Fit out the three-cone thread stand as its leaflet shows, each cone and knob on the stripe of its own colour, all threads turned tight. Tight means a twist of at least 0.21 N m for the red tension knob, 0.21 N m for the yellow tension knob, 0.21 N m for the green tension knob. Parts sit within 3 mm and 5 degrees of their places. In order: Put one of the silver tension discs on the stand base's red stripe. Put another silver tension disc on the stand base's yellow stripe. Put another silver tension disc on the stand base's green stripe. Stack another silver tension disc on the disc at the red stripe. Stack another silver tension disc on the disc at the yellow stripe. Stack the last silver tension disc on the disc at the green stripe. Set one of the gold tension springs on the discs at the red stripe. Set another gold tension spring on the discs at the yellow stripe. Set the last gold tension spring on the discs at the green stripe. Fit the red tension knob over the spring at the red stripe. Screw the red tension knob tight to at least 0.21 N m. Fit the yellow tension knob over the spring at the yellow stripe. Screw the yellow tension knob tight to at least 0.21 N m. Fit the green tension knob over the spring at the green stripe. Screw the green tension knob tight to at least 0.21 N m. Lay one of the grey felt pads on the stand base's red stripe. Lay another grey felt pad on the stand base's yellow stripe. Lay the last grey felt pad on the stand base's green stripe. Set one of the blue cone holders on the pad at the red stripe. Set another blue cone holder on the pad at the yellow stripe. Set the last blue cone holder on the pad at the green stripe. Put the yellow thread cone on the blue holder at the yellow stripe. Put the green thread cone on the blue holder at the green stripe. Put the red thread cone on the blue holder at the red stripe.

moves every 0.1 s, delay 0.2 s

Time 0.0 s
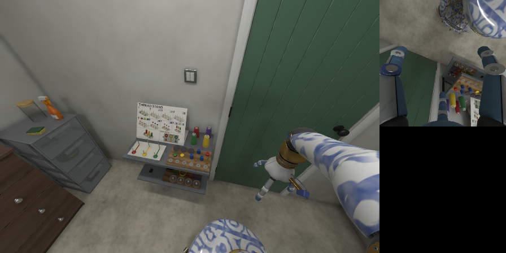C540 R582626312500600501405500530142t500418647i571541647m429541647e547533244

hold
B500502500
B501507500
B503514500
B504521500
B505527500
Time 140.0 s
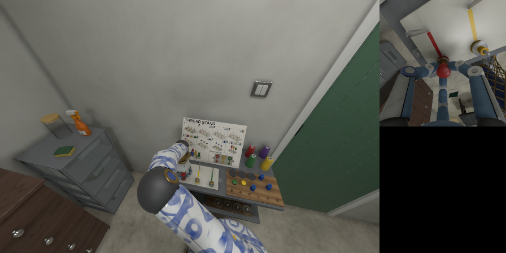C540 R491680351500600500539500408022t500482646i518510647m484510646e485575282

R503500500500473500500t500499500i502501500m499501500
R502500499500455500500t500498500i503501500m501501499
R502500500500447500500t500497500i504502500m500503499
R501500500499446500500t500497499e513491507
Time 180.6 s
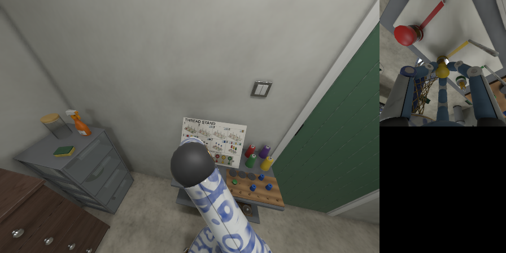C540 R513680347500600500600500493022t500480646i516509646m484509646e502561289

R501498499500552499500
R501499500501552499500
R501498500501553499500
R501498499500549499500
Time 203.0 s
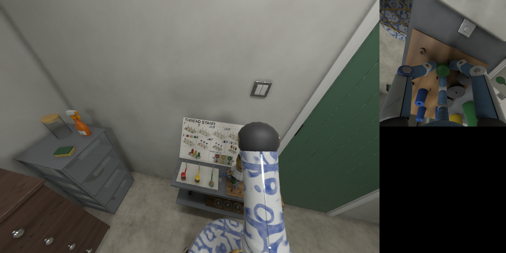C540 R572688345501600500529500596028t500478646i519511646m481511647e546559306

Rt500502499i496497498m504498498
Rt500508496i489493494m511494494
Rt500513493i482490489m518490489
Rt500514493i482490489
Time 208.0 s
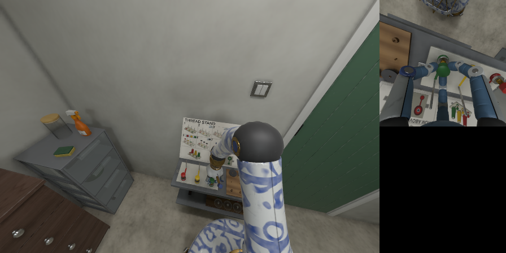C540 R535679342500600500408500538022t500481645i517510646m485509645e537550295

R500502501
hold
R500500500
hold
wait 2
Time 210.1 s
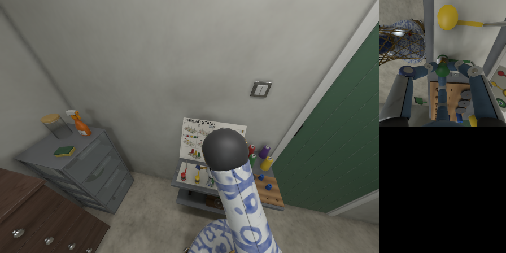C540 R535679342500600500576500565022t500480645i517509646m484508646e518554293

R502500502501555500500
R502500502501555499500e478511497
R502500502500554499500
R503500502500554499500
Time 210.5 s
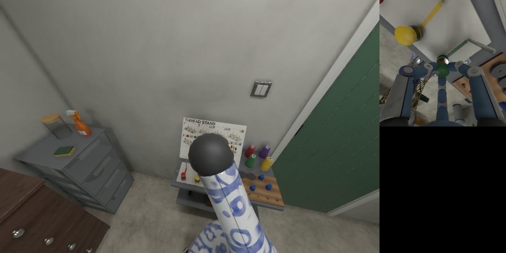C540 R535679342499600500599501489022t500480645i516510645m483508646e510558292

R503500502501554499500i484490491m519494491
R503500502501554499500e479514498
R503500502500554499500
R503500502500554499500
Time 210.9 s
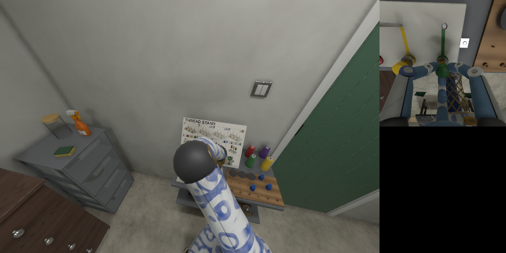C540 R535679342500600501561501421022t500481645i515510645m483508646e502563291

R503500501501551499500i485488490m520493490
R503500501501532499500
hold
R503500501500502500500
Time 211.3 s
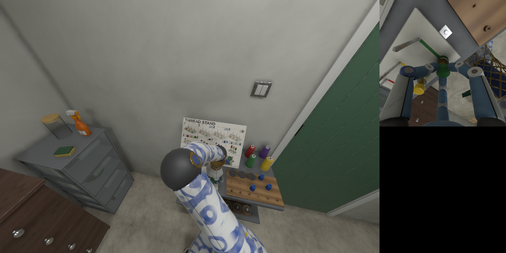C540 R535679342500600501491501400022t500482645i516511646m483510646e496568291

hold
Rt500508497i487491493m514493493
R503500500500499499500t500503499i495497498m505497498
R503500500500498499500t500499500i501500500m499500500
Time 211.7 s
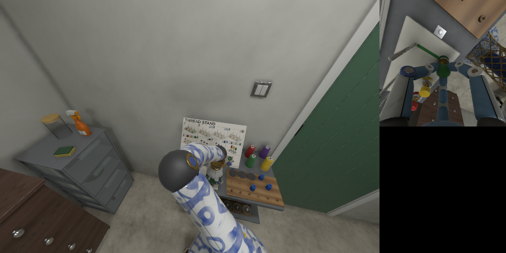C540 R535679342500600501486501401022t500482645i516510646m484511646e496568291

R503500500500496500500t500499500i501501500m499501500
R502501500500491500500t500498500i502501500m500501500
R501501499500474500500t500498500i502501500m500501500e505496501
R501500499499456500500t500498500i503501500m500501499
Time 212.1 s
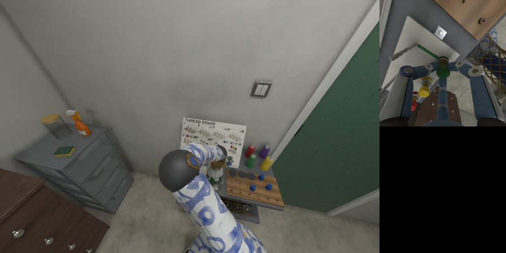C540 R535679342500600501493501400027t500480645i517512646m480512647e496567291

R501500499499448500500
R500500500500447500500m501501499
R500500500500447500500
R500500500500446500500
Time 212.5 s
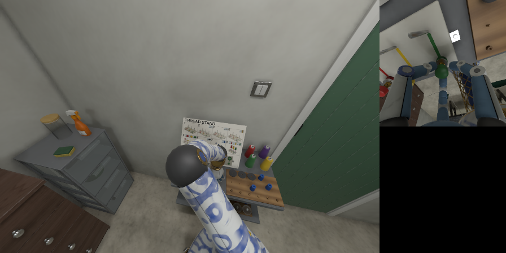C540 R535680342500600500560500420030t500478645i520513646m480513646e502562291

R500500500500446500500t500501499e517490501
R500499499500447500500m500499500
R500499499499447500500
R500500499499447501500t500502499
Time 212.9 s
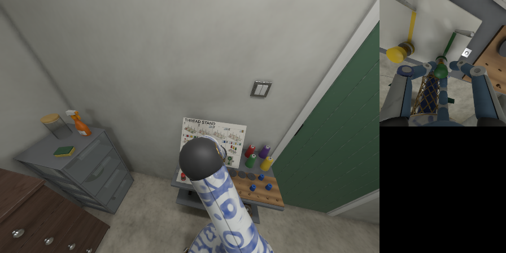C540 R535679342501600501599500487031t500477645i520513646m480513646e510557292

R500500500500447501500
R500499500500447500500t500502500e516493502
R501499500500447500500t500503500
R500500500499447500500
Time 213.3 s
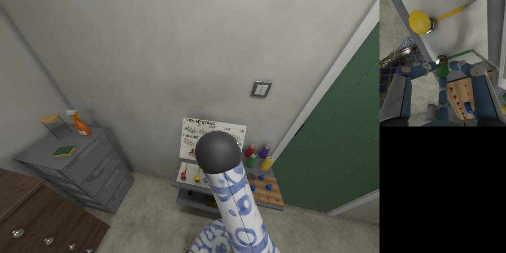C540 R535679342500600501578499562031t500477645i520513646m480513646e518554293

R501500500499447500500
R500500500500447501500t500502499
R500500500500447501500
R500500500500446500500e514498502
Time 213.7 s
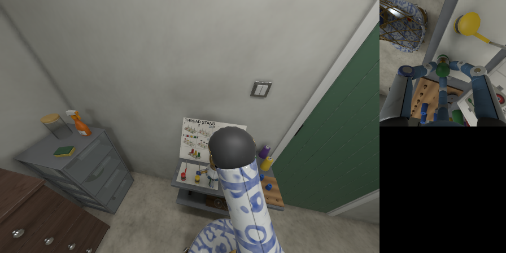C540 R535680342500600501510499600030t500479646i520513646m480513646e527552294

R500499501500447500500
R500499500499447500500
R500500500499447500500
R499500500500447501500t500500499
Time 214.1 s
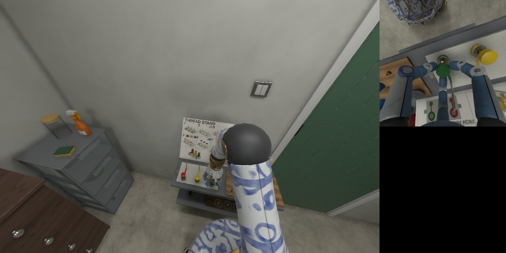C540 R536679342500600501435500576029t500479645i520513646m480513646e533550295

R499500500500447501500t500499500
R500500500500447500500e513500502
R500500500500447500500
R500499500500447500500
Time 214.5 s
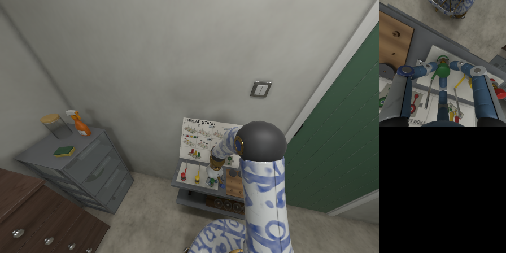C540 R535680342500600501400500507030t500479645i520513646m480513646e540550296

R501499500500447500500
R500500500500447500500t500498501i501500500m498501500
R500500500500447501500t500497501m498500500
R500500500500451501500t500497501e513502502
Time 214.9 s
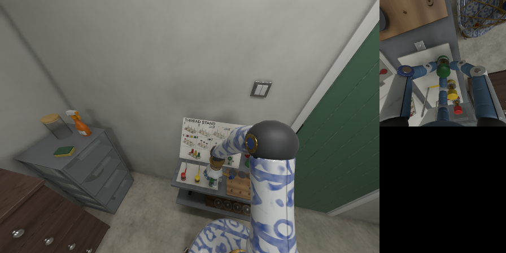C540 R535679342501600501426501433030t500478645i520513646m480513646e547550297

R500500499500469500500t500498501i501500500
Rt500498501
hold
hold
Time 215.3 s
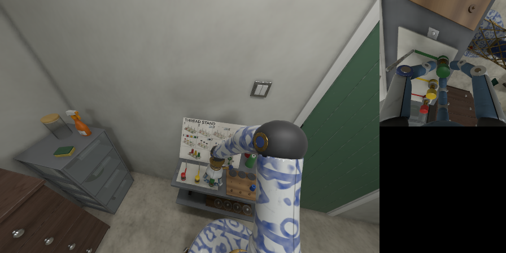C540 R535679342500600501465501406034t500475646i521513646m478513646e551551297

R500500500500501500500t500505500i496498500m504498500
R500500500500502500500t500505500
R500500500500505500500t500505500
R500500500500511500500t500505500i496498500m504498500
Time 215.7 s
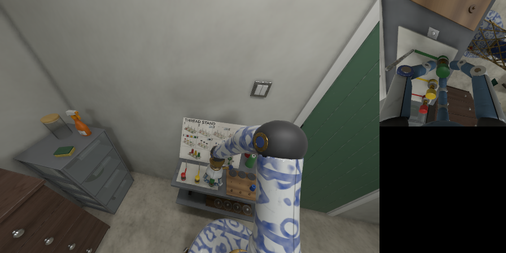C540 R535680342500600501464501407028t500478647i519511646m480511646e551551297

R500500500500529500500t500505500i501500500m499500500
R500500500500547500500t500501500i499499500m501499500
R500500500500554500500t500506497i492495496m508494496
R500500500500555500500t500511494i484491492m515491492
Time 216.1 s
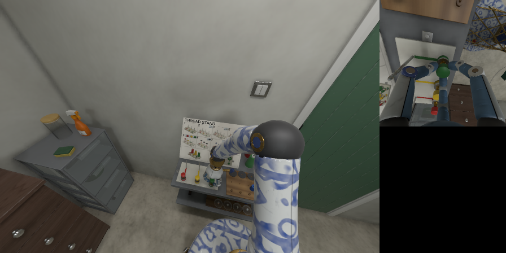C540 R535680342500600501429501429026t500481647i519511647m481512647e547550297

R501499500500556500500t500515492i480490489m518489490
R500499500500556500500m517490491
R500499500500556499500
R500498500500556499500m516491491
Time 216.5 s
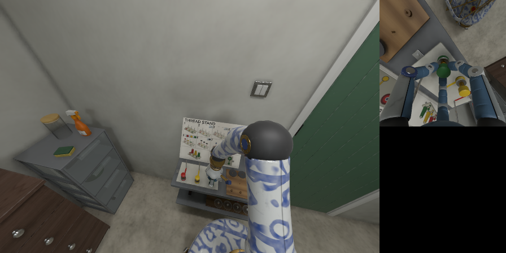C540 R535680342500600501400500505022t500482646i518510646m484509645e541550296

R500499500500555500500e481501497
R500499500500555500500
R500498500500556500500
R500499501500556500500
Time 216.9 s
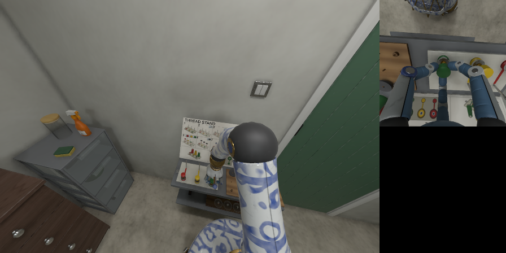C540 R535680342500600500437500577022t500482646i518509646m484509645e533551295

R501499501500555499500
R501498501500555499500
R501498501501556500500m515492492
R501499501501556500500e479505497
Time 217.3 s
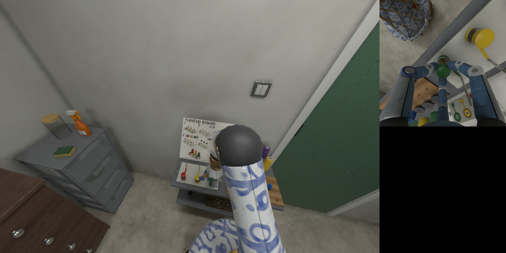C540 R535680342500600500515500599022t500481646i518509646m484509645e526552294

R501499501500556499500
R501498501500556499500
R502498502501555499500
R502498501501555500500
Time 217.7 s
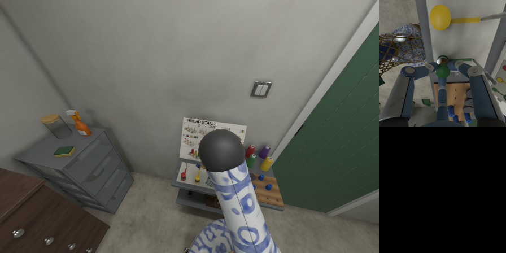C540 R535680342500600500584500555022t500481646i517509646m484508646e517555293

R502498501500556500500
R503499501500556499500i482492490m517494491
R503498501500556499500e478512497
R503498501501556499500
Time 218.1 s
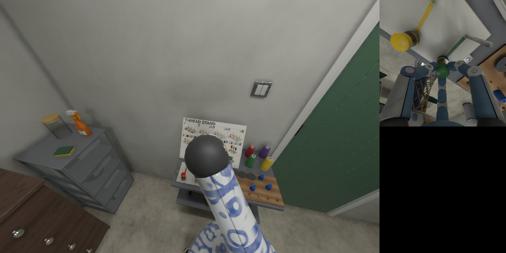C540 R535680342500600500597500475022t500481646i516509646m483508646e509558292

R503498501501556499500
R503498501500556500500i484490491m518494491
R503498501500555500500e481515498
R503498500500552499500
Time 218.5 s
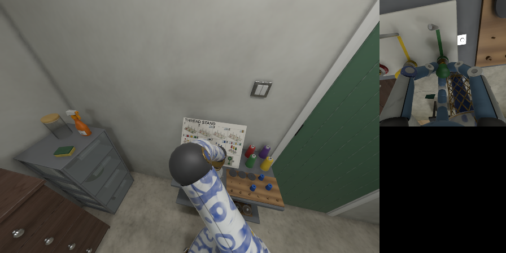C540 R535680342499600501546501411022t500482646i516510646m482509646e501564291

R503498500500533499500
Ri483489489m519493490
hold
hold
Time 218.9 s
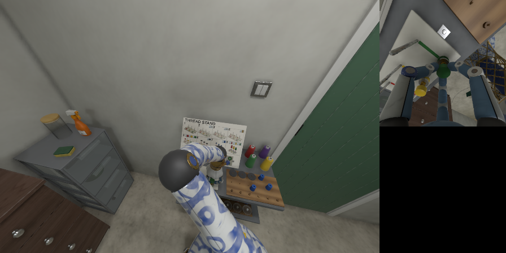C540 R535680342500600501498501400022t500483646i516510646m483510646e496568291

R503498499t500507497i491494496m510496496
R502499498t500499500i499500500m500499500
R502499498500496500500i501500500m499500500
R502499498500491500500t500499500i501501500m499501500
R502500498499474500500t500499500i502501500m499502500
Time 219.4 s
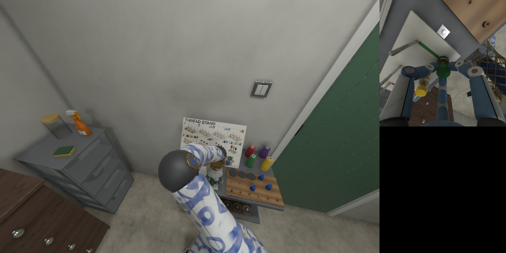C540 R535680342500600501500501400025t500481646i517511647m481510647e496567290

R501500498499457499500t500498500i503501500m499502500
R501500499500449500500t500497499i503502500m498502499e514488501
R500500499500448500500m499501499
R500500500500448500500t500498499
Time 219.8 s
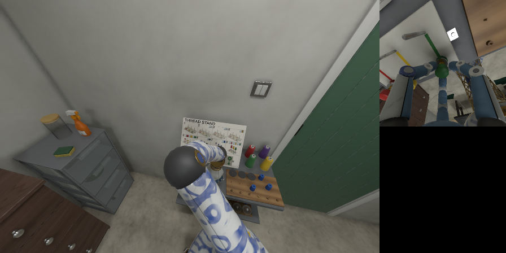C540 R535680342500600501552501414030t500478647i520512647m479512647e501563291

R500500500499448500500
R500499500499448500500
R500499500500448500500t500499501i501500500m500500501
R500500499500447501500m499500501
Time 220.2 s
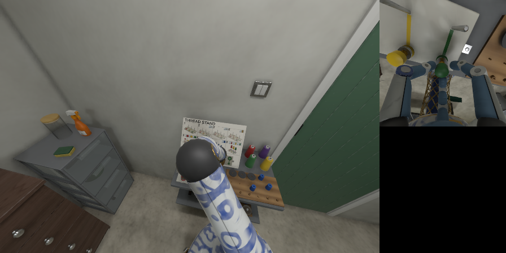C540 R535680342500600500597500476033t500476646i521513647m479512646e509558292

R500500500499448501500e517493503
R500500500499448500500
R500499500500448500500
R500499500500448501500
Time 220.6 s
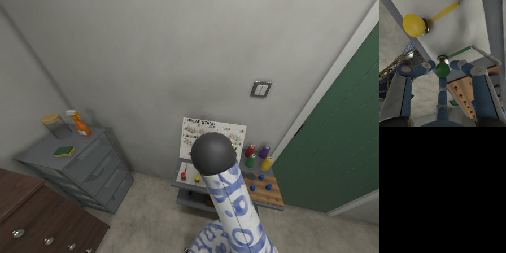C540 R535680342500600500586500552034t500475647i522513647m478512647e517555293

R500500500500448501500
R500500500500448500500
R500499500500448500500e514496502
R500500499499448500500
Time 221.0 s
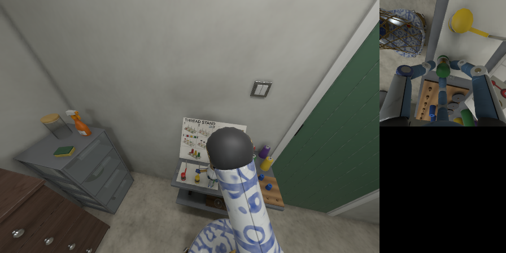C540 R535680342500600501524499597035t500475647i522513647m478512647e525552294

R500500500499448500500
R500499500500448501500
R500499500500448501500
R500500500500448500500
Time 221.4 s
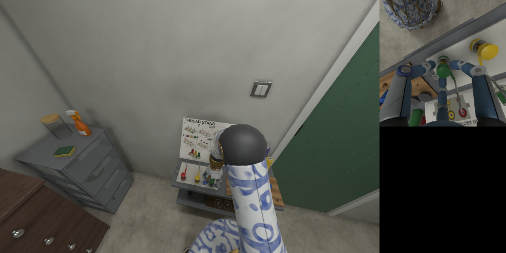C540 R535680342500600501448499586035t500475647i522513647m478512647e532551295

R500500500500449500500
R500500500500449500500e512500501
R500500500500448500500
R499500500500448500500
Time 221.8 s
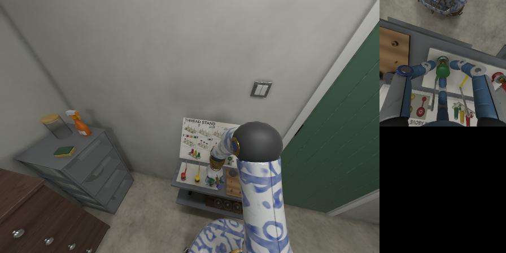C540 R535680342500600501403500525035t500475647i522513647m478512647e538550296

R500499500500448500500
R500499499500448501500
R500500499499448501500
R500500500500448500500e513502503
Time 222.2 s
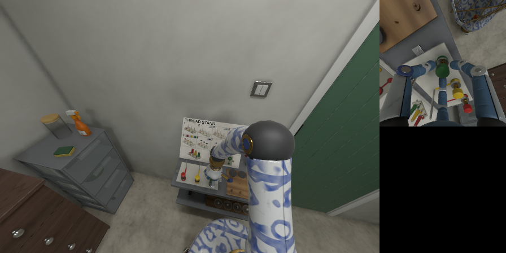C540 R535679342500600501414501449035t500475647i522513647m478512647e545550296

R500500500500452500500
R500500500500470500500
R500500500
R500500500500499500500
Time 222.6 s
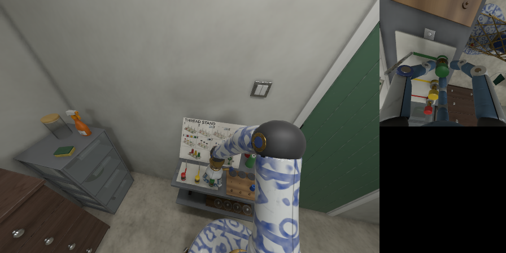C540 R535680342500600500462501407035t500475647i522513647m478512647e550551297

hold
Rt500503500i498498500m503499500
R500500500500501500500t500505500i496497500m505498500
R500499500500502500500t500505500i496497500m505497500
R500499500500505500500t500505500i495497500m505497500
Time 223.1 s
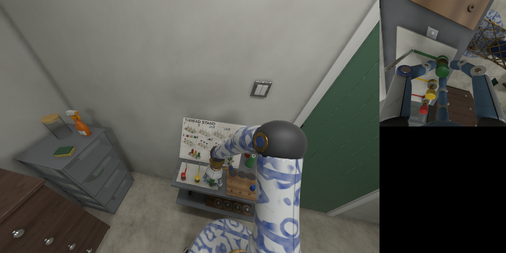C540 R535680342500600500463501407032t500476647i521512647m479512647e551551297

R500500499500511500500t500499500i495497500m505497500
R500500499500529500500t500502499i498499499m502499499
R500500500500546500500t500508497i492496496m508495496
R501500500500554500500t500514495i487493493m513491492
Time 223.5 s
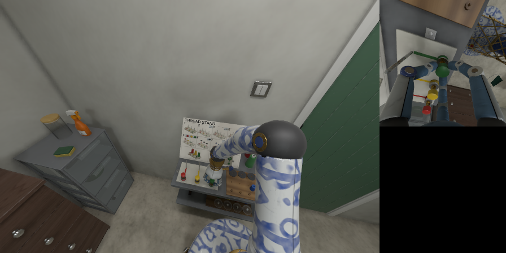C540 R535680342500600500450501413025t500478647i518509647m483510648e549550297

R501500500500555500500t500517492i482490489m518487488
R501500500500556499500i483490490m518486488e480499497
R500499500500556499500
R501499500500555500500m516485489
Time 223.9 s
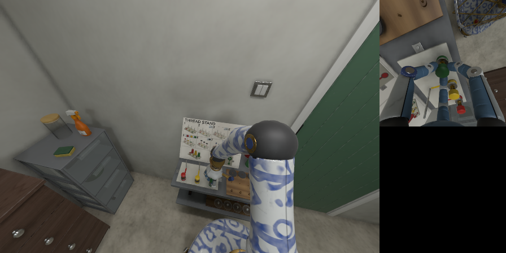C540 R535680342500600501403500475021t500481646i515510646m485511646e542550296

R501499499500555500500
R501499499500556499500
R501499499500556499500
R501499499500555500500e481502497
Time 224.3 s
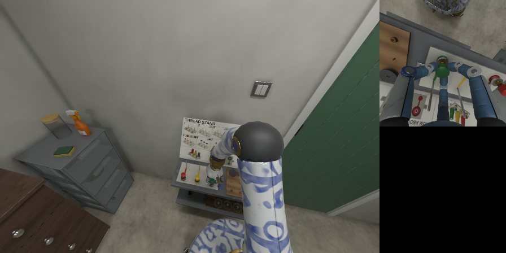C540 R535680342500600501416500555021t500481646i515510646m485511646e535550295

R502499499500555500500m516484488
R502499499500555500500
R501499499500555500500
R501499498500556500500m515483489
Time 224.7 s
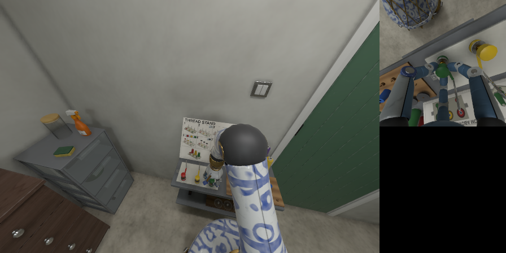C540 R535680342500600501484499599021t500481646i516510646m485511646e527551294

R501499498500556499500
R501499498500555499500e478506497
R501499499500555500500
R501499498500556500500
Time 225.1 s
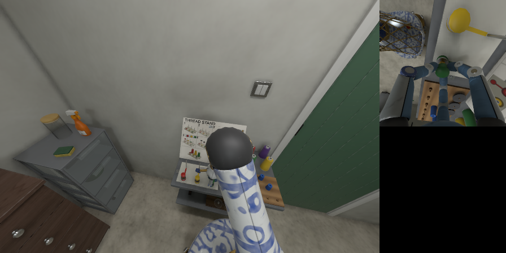C540 R535680342500600501563499578021t500481646i516510646m485510646e519554293

R501499498500556500500
R501499499500555500500e478510496
R501499499500555499500
R500498499500555499500
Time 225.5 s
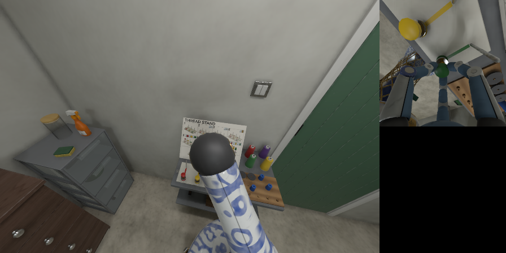C540 R535680342500600501600500506021t500480646i515509646m485510646e511557292

R500498499500555500500i485490491m515484489
R501499500500556500500
R500499500500556500500
R500498500500555499500e480515497
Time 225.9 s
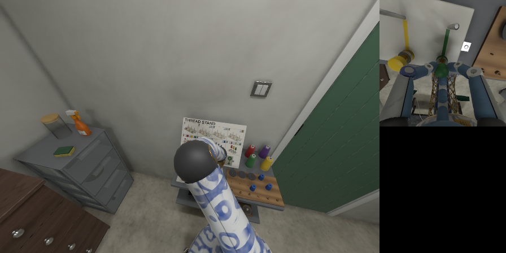C540 R535680342500600500572501431021t500480646i515509646m484509646e503562291

R501498500500552499500i487489492
R501498501501533499500
hold
hold
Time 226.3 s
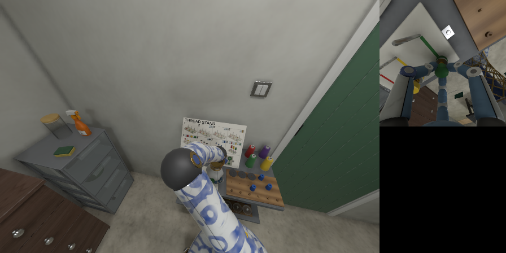C540 R535680341500600500503500400021t500480646i514509646m483509646e496567290

hold
R500499502500499500500t500509496i494494496m509492495
R500499502500498500500t500499500i499500500m501500500
R500499502500496500500i501500500m499500500
R500499502500491500500t500498500i501500500m499500500
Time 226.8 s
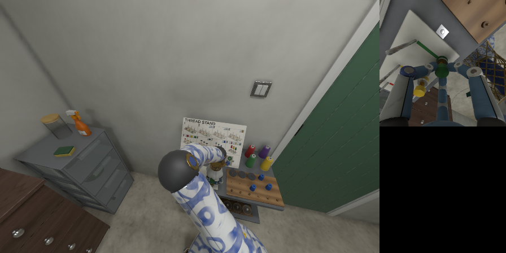C540 R535680342500600501500501400023t500480646i515510646m483510647e496568290

R500500501500474500500t500498500i502499499m498499499
R500500500500457500500t500497500i502499499m498500499e512490502
R500500500499449500500t500497500i503500499m497501499
R500500500499447500500i502501500
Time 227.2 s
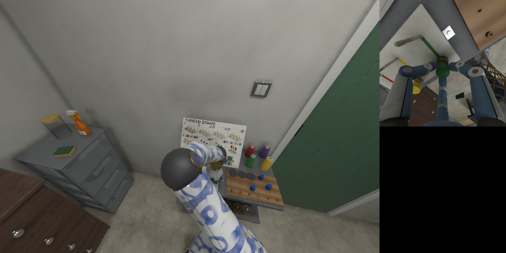C540 R535680342500600501535501406028t500477646i517511646m480510647e499565291

R500500500500448500500i502501500m498501500
R500499499500448501500i502501500e517489501
R500499499499448501500i502501501m500501501
R500500500500448500500i502501501
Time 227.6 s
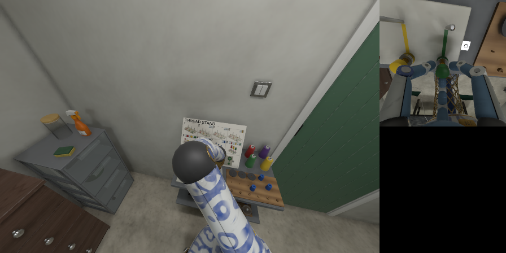C540 R535680342500600501591500458033t500475646i520512646m478512646e506560292

R500500500500448500500m500501500
R500500500500448500500i501500500
R500499500500448500500
R500499500499448500500
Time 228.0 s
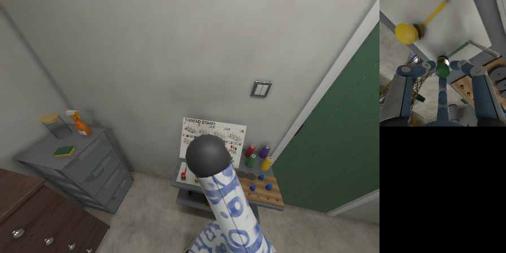C540 R535680342500600501594499535034t500475646i521513647m478513647e514556293

R500500500499448500500
R499500500500448501500e516495503
R500500499500448501500
R500499500499448500500
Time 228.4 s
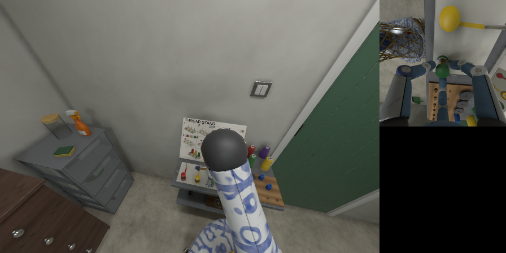C540 R535680342500600501542499591034t500475646i522513646m478513646e522553294

R500499500499449500500
R500500500500448500500
R500500500500448501500
R499500500499448501500
